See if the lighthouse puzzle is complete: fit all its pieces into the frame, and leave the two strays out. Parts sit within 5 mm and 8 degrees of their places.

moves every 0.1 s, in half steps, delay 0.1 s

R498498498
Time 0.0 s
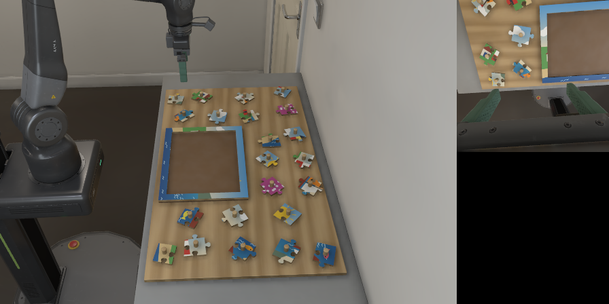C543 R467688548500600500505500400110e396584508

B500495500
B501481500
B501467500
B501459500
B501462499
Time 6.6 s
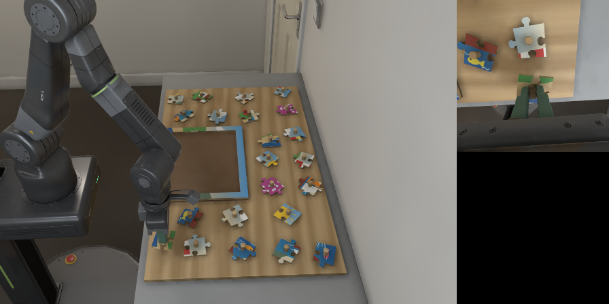C543 R460729423500600500507500400013e420591455

R497490620502494500500
R496492626502494500500
R496494628502494500500
R498496628502492500500
R498496628502492500500
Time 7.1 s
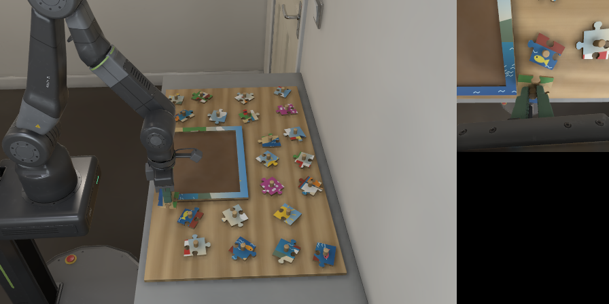C543 R460727457500600500513500401013e415588473

R498498628502494500500
R496500626502494500500
R498500626502494500500
R498500628502492500500
R498502628502492502500
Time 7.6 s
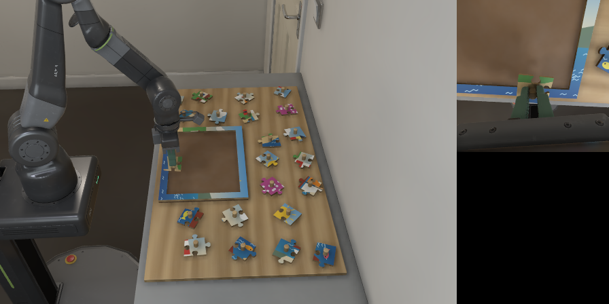C543 R460726491500600500519499402013e412589489

R499504622502494502500
R500504613502494500500
R499506595
R498506575502496500500
R500510549
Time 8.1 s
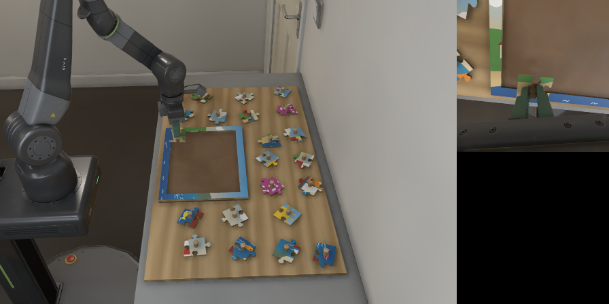C543 R460728522500600500525500403013e412593503

R500516526
R500530510
R498540502
R500528498
R500508498
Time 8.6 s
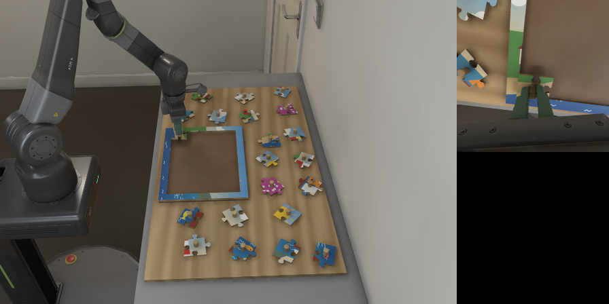C543 R460735527500600500526500403013e417597509

hold
hold
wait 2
R499498496
hold
R500500498
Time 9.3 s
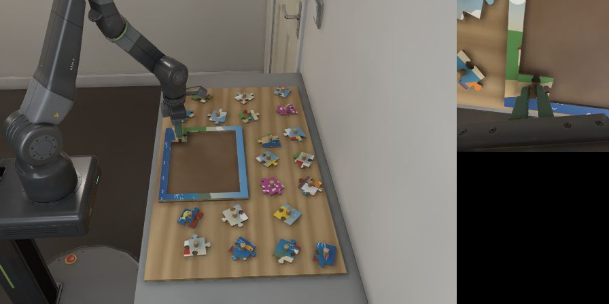C543 R460735527500600500525500403013e417597509

hold
hold
R498498498500498500500
R498500498
R499502496
R499506496
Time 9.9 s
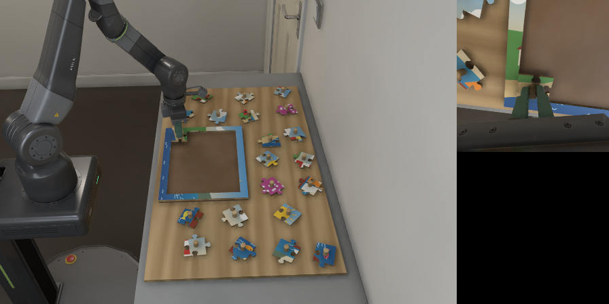C543 R460736527500600500526500404013e417597509

R498508498
R496508501
R496508501
hold
R498500498
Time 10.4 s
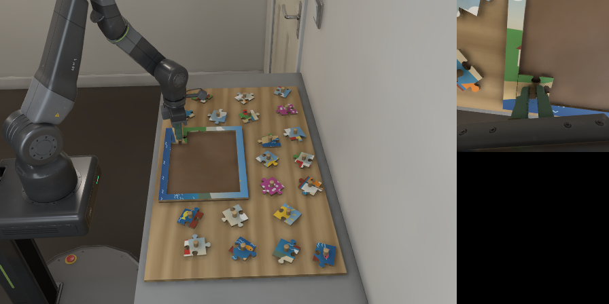C543 R460738527500600500526500404013e418598510

hold
hold
R500498498500500500515
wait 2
R498500498
hold
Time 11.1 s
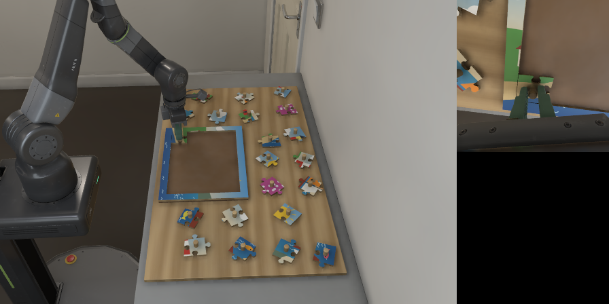C543 R460738527500600500526500404028e418598510

hold
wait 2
R500472498
R504446497
R524444496500498500500
R550456496
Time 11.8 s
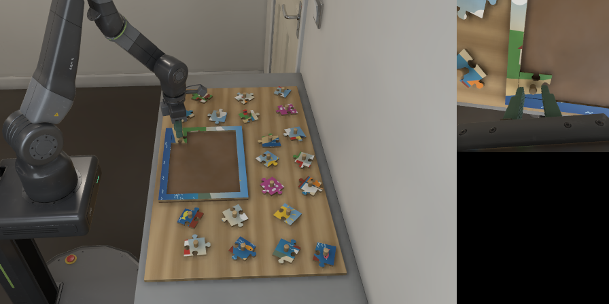C543 R461731527500600500527500404028e415595506

R581470497500496500500
R601482496500494500500
R613488494500494500500
R618492494500492500500
R620496493500492498500
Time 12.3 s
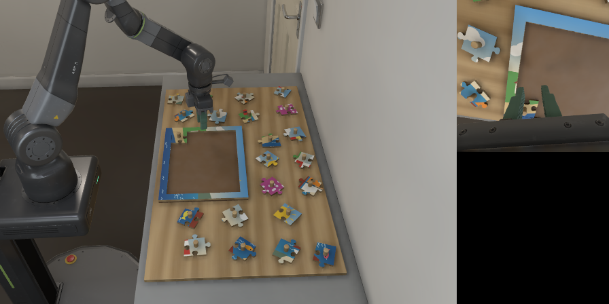C543 R487725526500600500531501405028e428601504

R618498494500494498500
R618500494500494498500
R616502494500492498500
R609504495500494500500
R594504495500494500500
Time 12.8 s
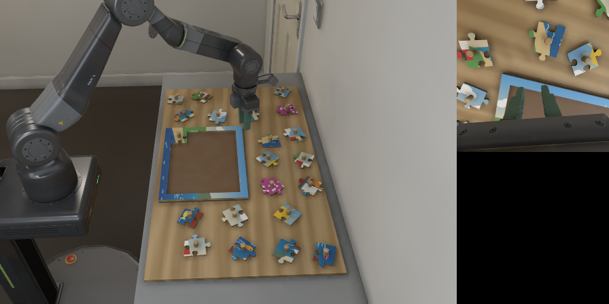C543 R520725524500600500538500408028e447617505

R570508495
R546512497502498498500
R522508499
R506500499
hold
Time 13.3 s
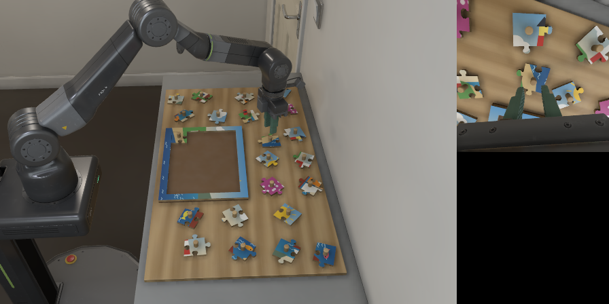C543 R535728523500600500540501408028e455625505

R498498498
hold
hold
R498524498
R498548498
R498552498
